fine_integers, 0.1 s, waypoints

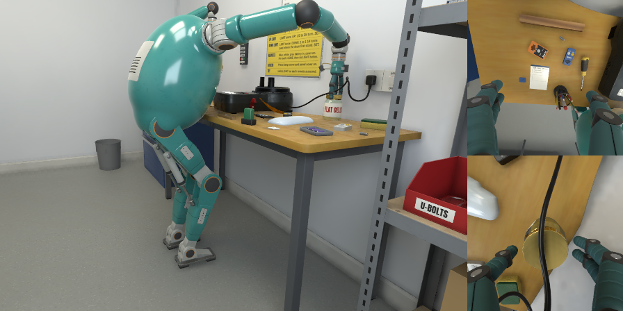R 552 -410 859, 0 0 -100, 88 47 0, 87, tips 0 -53 146, 12 52 146, -12 52 147. L 340 406 1082, 0 1 -100, 0 -100 -1, 126, tips 0 75 145, 12 -74 147, -12 -74 147. Base. Camera -532 -1382 936, 49 83 -26, 87 -50 3
55180,-41002,85906,-16221,-26900,-3,8745,0,-5269,14592,1151,5212,14636,-1152,5161,14675,33968,40614,108175,-31354,34,18,12610,0,7514,14544,1151,-7408,14653,-1151,-7407,14653,0,0,0

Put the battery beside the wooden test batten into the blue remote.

55201,-40960,85943,-16215,-26908,-14,8584,0,-5069,14592,1152,5139,14701,-1152,5061,14675,33940,40592,108218,-31416,-7,-7,12610,0,7514,14544,1152,-7408,14653,-1152,-7407,14653,-2,-2,3
